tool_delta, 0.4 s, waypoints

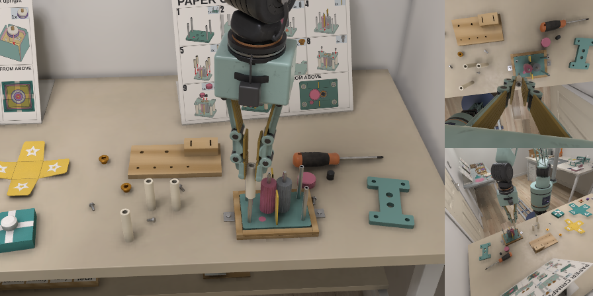R 50 707 818, 0 100 0, 98 0 -21, 17. Base. Camera 869, 0 63 77, 100 0 0

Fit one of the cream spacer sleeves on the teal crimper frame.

R500500542500500500493 B500500500
